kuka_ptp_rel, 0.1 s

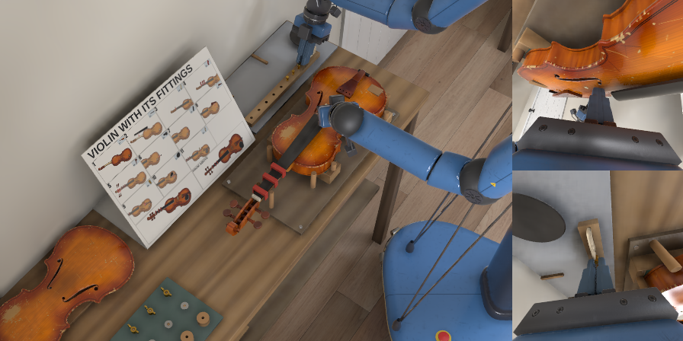R joints 37 23 61 22 -85 -93, 514 -441 885, 22 30 -93, -80 60 0, 6. L joints -35 12 80 36 -62 -55, 455 -193 956, 11 -71 -70, 99 15 0, 0. Torso joints 820. Base. Camera 614 979 2378, 2 -57 -82, -100 0 -2

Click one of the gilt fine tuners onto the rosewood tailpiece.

R: PTP_REL {A1 -0.07, A2 -0.87, A3 3.56, A4 -0.04, A5 -2.45, A6 1.07}
R: GRIP(0.3)
L: PTP_REL {A1 0.01, A2 -0.03, A3 0.06, A4 0.00, A5 -0.02, A6 0.00}
